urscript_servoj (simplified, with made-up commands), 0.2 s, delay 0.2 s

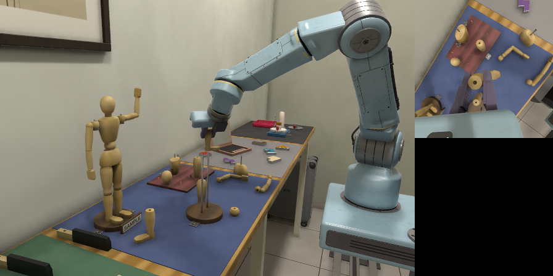R joints -78 39 -66 109 -11 42 -122, 531 161 1010, 43 -44 -79, -71 -70 -1, 21. Torso joints 481. Base. Camera 159 1008 1223, 40 -88 -24, -91 -42 2
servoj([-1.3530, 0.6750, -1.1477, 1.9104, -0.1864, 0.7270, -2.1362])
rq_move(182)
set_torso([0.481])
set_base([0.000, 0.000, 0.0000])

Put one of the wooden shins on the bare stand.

servoj([-1.4377, 0.7975, -1.2181, 1.6427, -0.2672, 1.2721, -2.0611])
rq_move(255)
